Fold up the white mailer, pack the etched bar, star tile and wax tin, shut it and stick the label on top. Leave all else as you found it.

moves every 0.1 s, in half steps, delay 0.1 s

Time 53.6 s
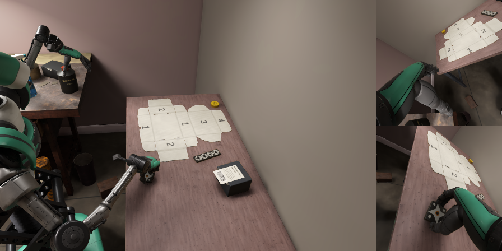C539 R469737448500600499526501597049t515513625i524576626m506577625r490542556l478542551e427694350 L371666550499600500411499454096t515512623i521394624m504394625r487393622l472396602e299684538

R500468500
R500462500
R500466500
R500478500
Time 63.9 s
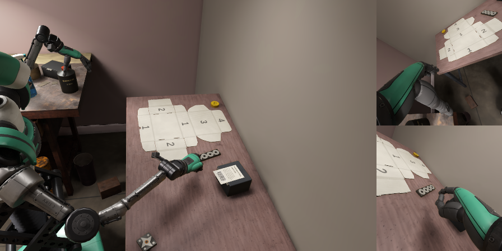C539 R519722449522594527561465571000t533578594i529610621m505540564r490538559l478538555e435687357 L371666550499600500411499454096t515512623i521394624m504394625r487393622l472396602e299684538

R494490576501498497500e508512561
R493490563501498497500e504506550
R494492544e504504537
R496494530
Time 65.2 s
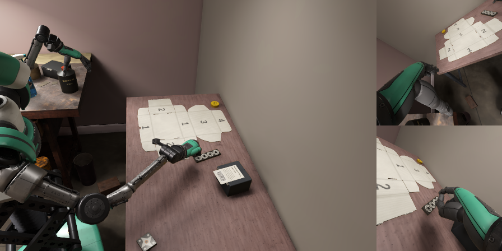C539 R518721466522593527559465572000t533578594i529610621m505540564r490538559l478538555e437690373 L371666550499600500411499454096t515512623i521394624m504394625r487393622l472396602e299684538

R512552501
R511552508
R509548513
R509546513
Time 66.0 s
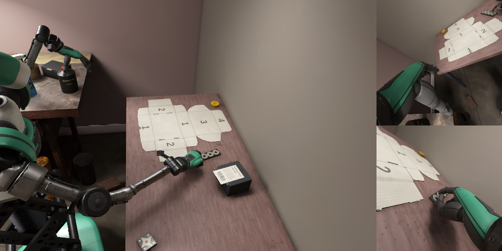C539 R522739467523593528560464572000t533578594i529610621m505540564r490538559l478538555e435692381 L371666550499600500411499454096t515512623i521394624m504394625r487393622l472396602e299684538

R500500500
hold
hold
R500502500
R500504500
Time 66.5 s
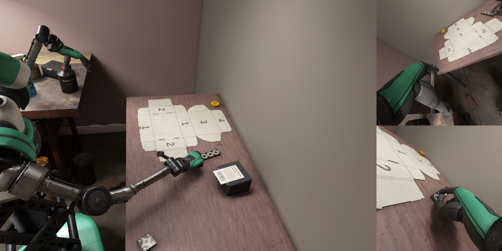C539 R522740468523593528560464572000t533578594i529610621m505540564r490538559l478538555e435693382 L371666550499600500411499454096t515512623i521394624m504394625r487393622l472396602e299684538

R500506500
R499508498
R499508498
R500508500
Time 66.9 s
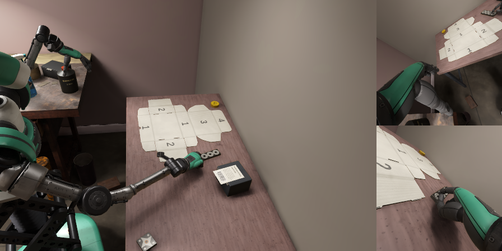C539 R522741468523593528560464572000t533578594i529610621m505540564r490538559l478538555e435693383 L371666550499600500411499454096t515512623i521394624m504394625r487393622l472396602e299684538

R500508500
R498508501
R498508501
R500508500
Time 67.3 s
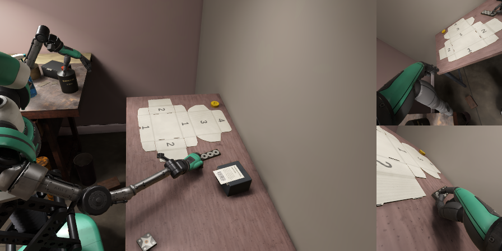C539 R522743468523593529559463571000t533578594i529611621m505540564r490538559l478538555e435693383 L371666550499600500411499454096t515512623i521394624m504394625r487393622l472396602e299684538

Ri500498501
R500508500i500497501
hold
Ri500496501
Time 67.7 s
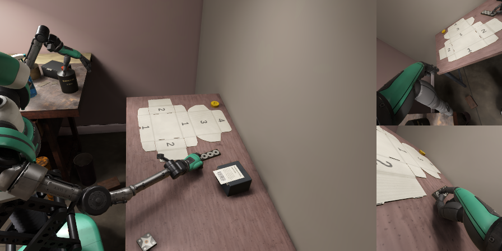C539 R522743468524593529559463571000t533578594i529613620m505540564r490538559l478538555e435693383 L370666550499600500411499454096t515512623i521394624m504394625r487393622l472396602e299684538

Ri500495502
Ri500494502
hold
R497508495i500494502
R492508489496500502500i500494502
R485508476i500493503
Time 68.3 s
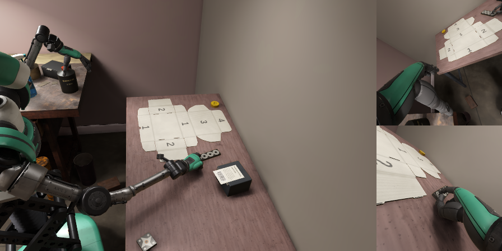C539 R522743467524593529559462571000t533578594i529613620m505540564r490538559l478538555e435694383 L370666550499600500411499454096t515512623i521394624m504394625r487393622l472396602e299684538

R479508461
R473508451
R470508445i499490504
R469510442i498490504
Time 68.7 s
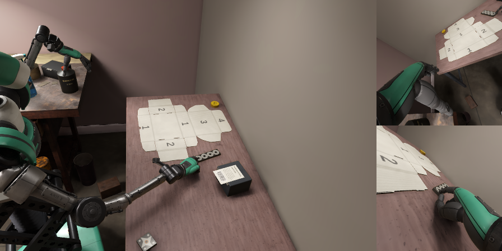C539 R518743460524593529559462571000t533578594i530613620m505540564r490538559l478538555e433696374 L370666550499600500411499454096t515512623i521394624m504394625r487393622l472396602e299684538

R466508437497502504500i498491503
R466502432i499498500
R464504429
R472506427496500502500i500500499
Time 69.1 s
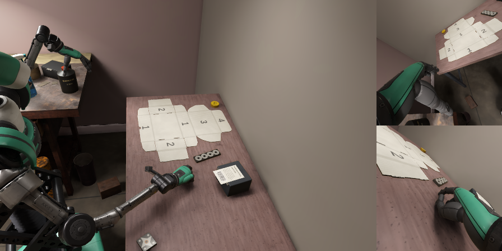C539 R511744447523593528560464571000t533578594i528606622m505540564r490538559l478538555e428698359 L371666550499600500411499454096t515512623i521394624m504394625r487393622l472396602e299684538

R482506425i500501500
R495506423i500499500
R505506420
R510506417498502501500i499498501
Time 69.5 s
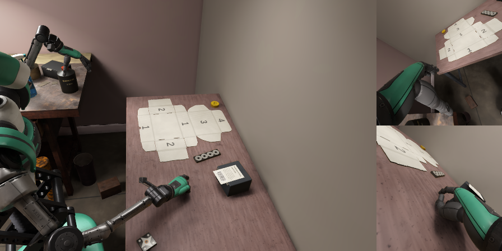C539 R507745432523594527561465571000t533578594i529610621m505540564r490538559l478538555e424694346 L371666550499600500411499454096t515512623i521394624m504394625r487393622l472396602e299684538

R512508416i499497502
R513508418
R517508418
R519508417497502504500
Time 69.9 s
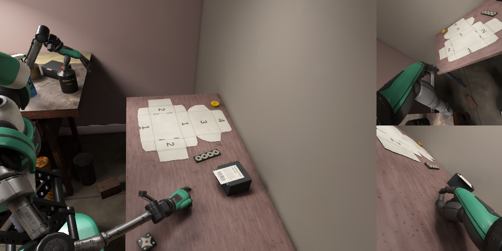C539 R510745417523593527561464571000t533578594i529613620m505540564r490538559l478538555e422688337 L370666550499600500411499454096t515512623i521394624m504394625r487393622l472396602e299684538

R521510416t500500501
R519510417
R521512416496500502500i498493503
R523512417
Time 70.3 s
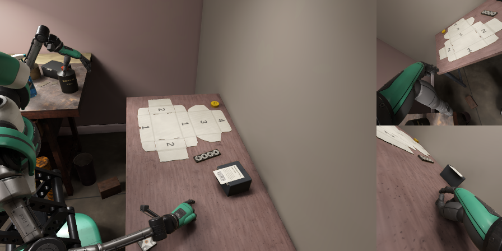C539 R513745401523594527561465571000t533579594i530614620m505540564r490538559l478538555e419687333 L370666550499600500411499454096t515512623i521394624m504394625r487393622l472396602e299684538

R527512419495502503500i498492503
R531510422
R536512424t499498502i498490503
R537512425i498489504
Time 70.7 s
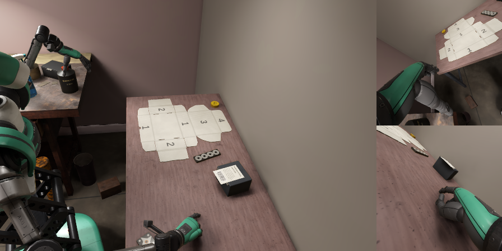C539 R519745386523594526562465571000t533579594i530614620m505540564r490538559l478538555e418688332 L370666550499600500411500454096t515512623i521394624m504394625r487393622l472396602e299684538

R536512428i497488504
R529512441t500498502i497487504
R524512455i497486504
R513512473496502505500i497487504
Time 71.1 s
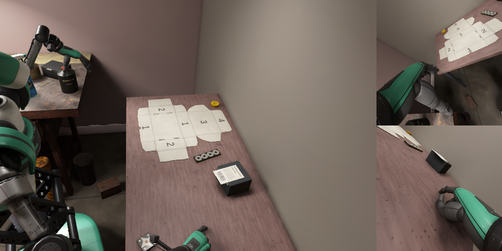C539 R526744373523594527561465571000t532578595i530612620m505540564r490538559l478538555e421689337 L370666550499600500411500454096t515512623i521394624m504394625r487393622l472396602e299684538

R506514485i497487504
Ri496487504
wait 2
R500514496i496487504
R500510496t500500499
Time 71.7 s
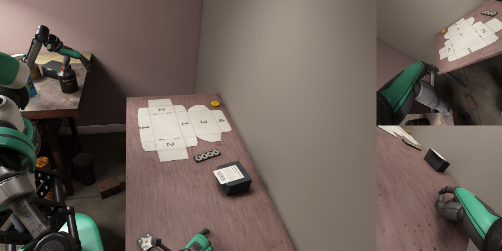C539 R527744371523594527562465570000t532577595i529611621m505540564r490538559l478538555e423689339 L370666550499600500411500454096t515512623i521394624m504394625r487393622l472396602e299684538

R500506496i496486505
R502500495t500501499
R500488496
R501476497
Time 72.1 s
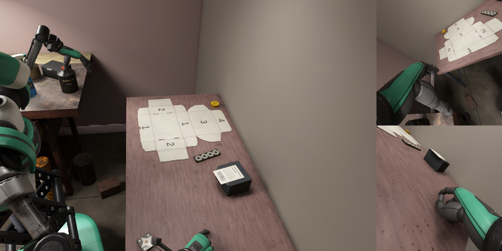C539 R527743371523594526562466570000t532578594i527606623m505540564r490538559l478538555e423688338 L370666550499600500411499454096t515512623i521394624m504394625r487393622l472396602e299684538

R499460503496500502500i500494501
R499444507497496499500i501501500
R492444527496490497500i502507498
R484452554495480498500i502509497
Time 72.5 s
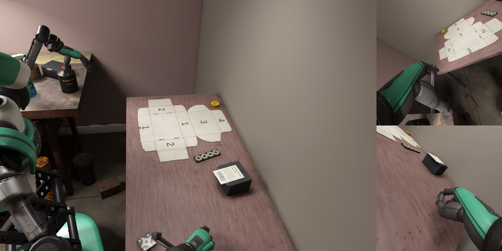C539 R527734371522595524561467572000t532578594i526599625m505540564r490538559l478538555e422684334 L371665550499600500411499454096t515512623i521394624m504394625r487393622l472396602e299684538

R477464579492472498500i502508497
R474472596489464497500i501506498e519490515
R470478605486462496500i501503499
R471476607486462496500
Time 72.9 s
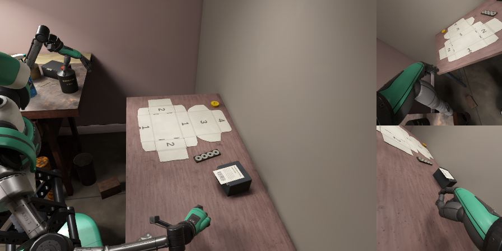C539 R522728388519596522544472585000t532578594i528609622m505540564r490538559l478538555e424682334 L371666550499600500411499454096t515512623i521394624m504394625r487393622l472396602e299684538

R469478606489462497500
R469478606489460497500
R469478606488460495500
R469476606488460495500
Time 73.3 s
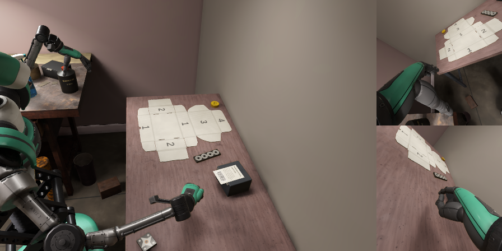C539 R515724409516597518519479596000t532578594i529610621m505540564r490538559l478538555e430682342 L371665550499600501411499454096t515512623i521394624m504394625r487393622l472396602e299684538

R468478604487462498500
R468478604487462498500
R469478606488462495500
R469478606488462495500
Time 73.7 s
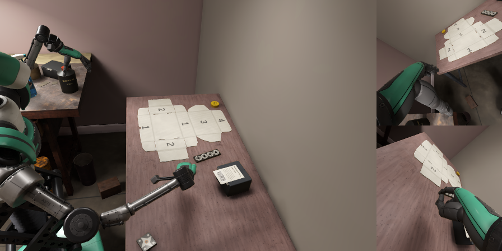C539 R509720430514598513491488599000t532578594i529610621m505540564r490538559l478538555e437682355 L371666550499600501411499454096t515512623i521394624m504394625r487393622l472396602e299684538

R469478603488462495500
R468478601488462495500e526470590
R473482585489468497500
R479486562492478498500
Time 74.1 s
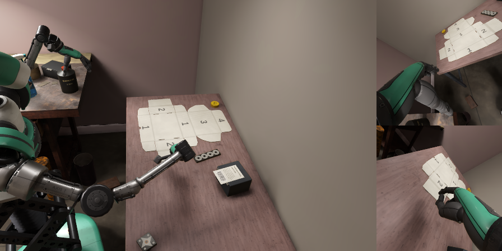C539 R503716451514599509465497594000t532578594i529610621m505540564r490538559l478538555e442679373 L371666550499600500411499454096t515512623i521394624m504394625r487393622l472396602e299684538

R489494533496488500500
R496496514
hold
hold
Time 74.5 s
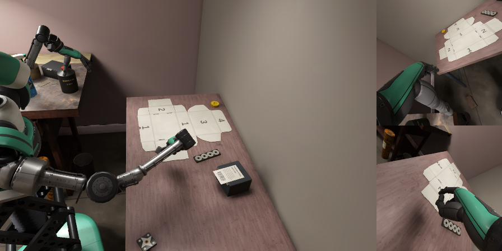C539 R501714457514599507458500591000t532578594i529610621m505540564r490538559l478538555e444675382 L371666550499600500411499454096t515512623i521394624m504394625r487393622l472396602e299684538

hold
Rt500498503m500500501
Rt499483517i498499501m500498514r500500501
Rt494456530i496498502m500513543r500500502l500500501
Rt489431527i496496503m500547557r500501505l501501503
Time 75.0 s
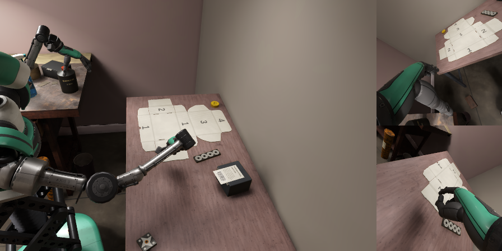C539 R501714457514599507458500591000t532574600i528610622m505539568r490538559l478538555e444675382 L371666550499600500411499454096t515512623i521394624m504394625r487393622l472396602e299684538

Rt486433513i497497502m501559543
Rt488451499m501548517l501500502
Rt493475495m500528501l500500502
Rm500513499r500501501
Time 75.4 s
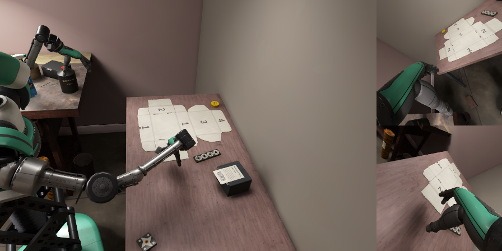C539 R501714457514599507458500591087t518498626i524606624m506594626r490539564l479538558e444675382 L371666550499600500411499454096t515512623i521394624m504394625r487393622l472396602e299684538

Rt499496499r500501501
Rr500501501l500501501
Rr500501501 B503500500
Rr500501501 B508501501
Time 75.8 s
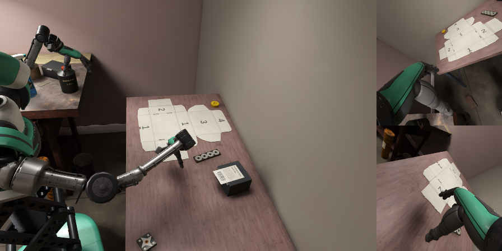C539 R501714457514599507458500591096t515487623i524606624m506606625r490539565l478539559e444675382 L371666550499600500411499454096t515512623i521394624m504394625r487393622l472396602e299684538

B516502501
R504504503 B523503502
B530504502
B534504503
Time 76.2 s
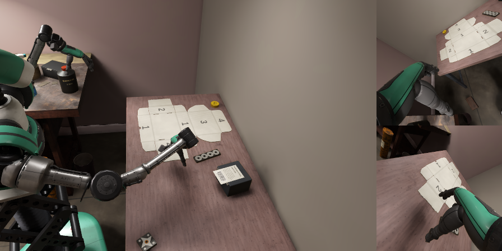C539 R505714460514599507458500591096t515488623i524606624m506606625r490540566l478539560e449675385 L374665553499600501411500454096t515512623i521394624m504394625r487393622l472396602e303684541

B538505503
B541505503
B542505503
B541505503
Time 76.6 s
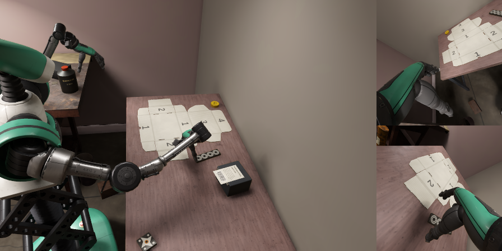C539 R518714471514599507457500590096t515488623i524606624m506606625r490540566l478539560e462675395 L386665562499600500412500453096t515512623i521394624m504394625r487393622l472396602e315684549

B540505503
B537505503
B532504503
B527503502
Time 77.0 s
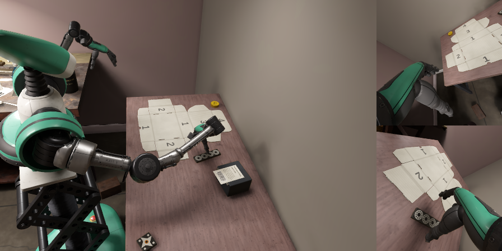C539 R531714482513599507456500590096t515488623i524606624m506606625r490540566l478539560e476675405 L399666572499600500412499452096t515512623i521394624m504394625r487393622l472396602e327684558

B521502502
B514502501
hold
hold
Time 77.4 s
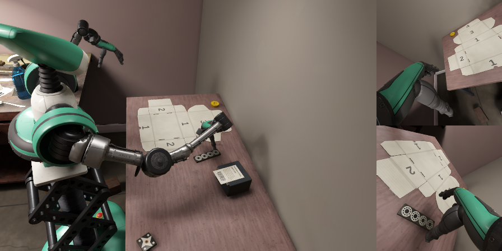C539 R539715488513599507456500590096t515488623i524606624m506606625r490540566l478539560e483675411 L406666578499600500412499452096t515512623i521394624m504394625r487393622l472396602e334684563

hold
hold
hold
hold
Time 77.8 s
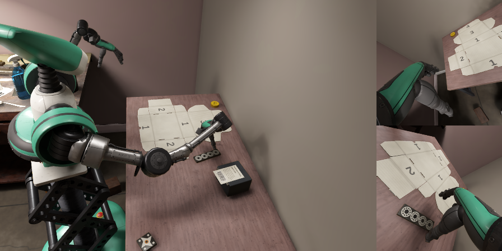C539 R538714488514599507456500590096t515488623i524606624m506606625r490540566l478539560e483675411 L405665578499600501412500452096t515512623i521394624m504394625r487393622l472396602e334684563

hold
hold
hold
R499510498t500505501i500495501m500494500
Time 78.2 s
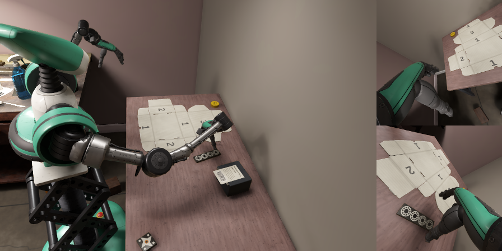C539 R538714488513599507456500590096t515488623i524606624m506606625r490540566l478539560e483675411 L406666578499600500412499452096t515512623i521394624m504394625r487393622l472396602e334684564

R500526496t500510501i500489501m500488500
R501540493t500511501i500488501m500487501
R502542492t500513500i500488500m500487500
R501540493499498498500t500503500i500499500m500498500
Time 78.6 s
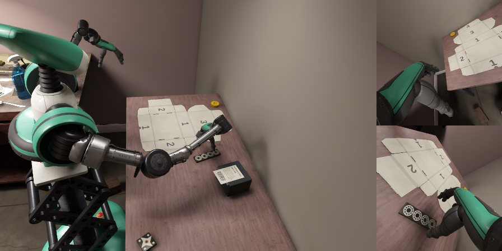C539 R538719487513599507456500590083t515497624i524595626m506595625r490540566l478539560e483677411 L406666578499600500412499452096t515512623i521394624m504394625r487393622l472396602e334684564

R500532496t500508501i500497500m500496500r500500499l501500499
R499518498t500504500i500496500m500496500r500500501l501500500
Ri500496500r500500501
Rt500499500i499500500m500499500
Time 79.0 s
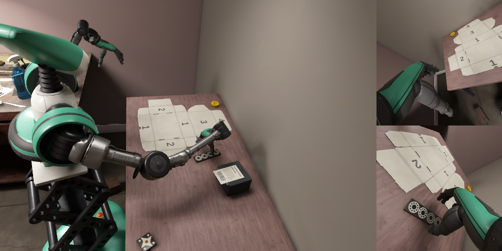C539 R539726486514599507455500589068t515506625i524589626m506589625r490540565l479539559e482679411 L406666578499600500412499452096t515512623i521394624m504394625r487393622l472396602e334684564

Rt500507500i500496500m500496500r500500499l500500499
R500500500t500501500i500498500m501500500r499500500l500499500
R502512499t500505500i500498500m500497500r500500499l500500499
R501526497500498500500t500497500i500501500m500502500r500500501l500500501
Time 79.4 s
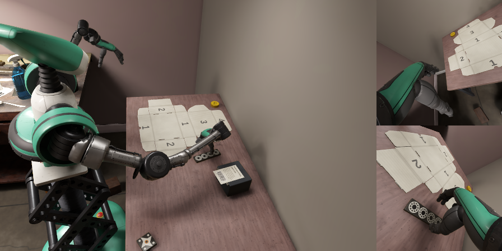C539 R539726486514599507455500589061t515510625i524586626m506585625r490540566l479539559e482679411 L406666578499600500412499452096t515512623i521394624m504394625r487393622l472396602e334684564

R501540497500496500500m500501500
R503544496
R502542499
R502536499l500500499
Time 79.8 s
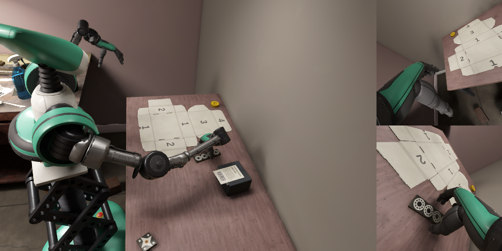C539 R539734485514599507453500588064t515508625i524586626m506586625r490540567l479539560e481681413 L406666578499600500412499452096t515512623i521394624m504394625r487393622l472396602e334684564

R500526500
R499518498
R499516498
hold
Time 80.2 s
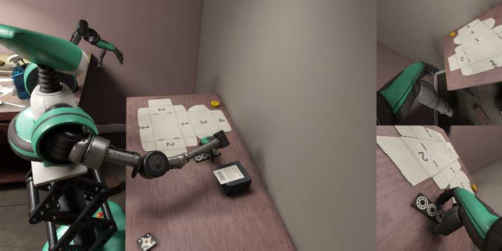C539 R539737486514599508453499588064t514507625i523586625m506586625r490540567l478539559e480682415 L405665578499600500412500452096t515512623i521394624m504394625r487393622l472396602e334684563

hold
Rt501502500i501498500m500497500
Rt501508500i501492500m500492500
Rt501511500i501488500m500488500
Rt500512500m500488500
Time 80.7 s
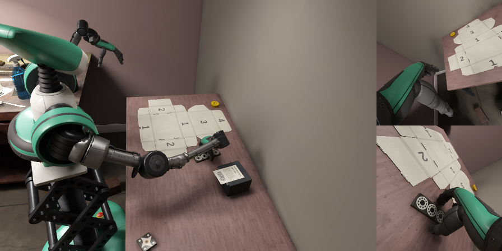C539 R539737486514599508453499588060t514508625i523585625m506581625r490540567l478539559e480682415 L405666578499600500412500452096t515512623i521394624m504394625r487393622l472396602e334684563

Rt501511500i500488500m500488500
Rt501511500i500488500m500488500
Rt501502500i500488500m500495500
Rt501498500i500488500m500498500
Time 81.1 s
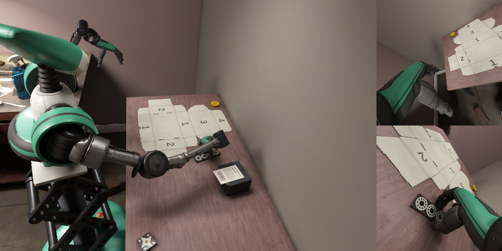C539 R539737486514599509453499588042t514516625i524580626m506566626r490540567l478539559e480682415 L405666578499600500412500452096t515512623i521394624m504394625r487393622l472396602e334684563

Ri500486499m500500499
Ri500485499
Rt501502500i500487499m500499500
Rt501511499i499494499m500495499r500500498
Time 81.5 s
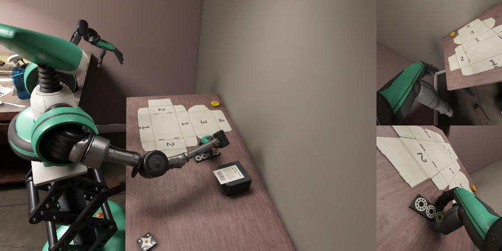C539 R539737487513599509453498588042t515513625i524574626m506566625r490540567l478539559e480682415 L405666578499600500412500452096t515512623i521394624m504394625r487393622l472396602e334684563

Rt502521496i498491497m499491497r500500497l501500497
Rt502527494i498487496m499489495r500500497
Rt502524495m499488495r500500497
Rt503524495i500493499m500482494r500500497l501501497
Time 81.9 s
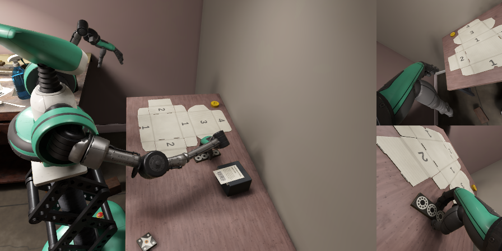C539 R539737486514599508453499588033t514519624i523567624m506566625r490540563l479539557e480682415 L405665578499600500412500452096t515512623i521394624m504394625r487393622l472396602e334684563

Rr500500497
Ri500494499r500500497
Rt502525494r500500497l500500498
hold
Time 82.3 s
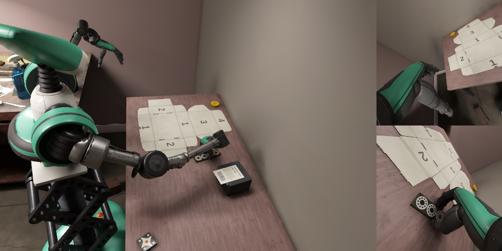C539 R539737486514599508453500588033t515518624i523566624m507565626r490540560l479540554e480682415 L405666578499600500412500452096t515512623i521394624m504394625r487393622l472396602e334684563

hold
Rt501525494m498483493r500501498l500501498
hold
hold
Ri500495499m500483493r499501499l500501499
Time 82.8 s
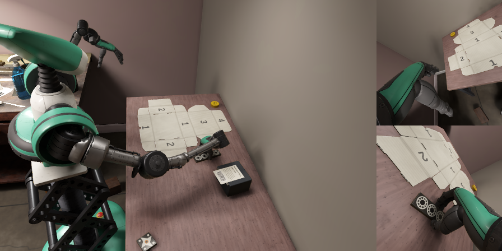C539 R539737486514599508453500588033t515518624i523566624m505565626r491541557l479541551e480682415 L405665578499600500412500452096t515512623i521394624m504394625r487393622l472396602e334684564

hold
hold
R500510496i500496499r500502499
R500504496
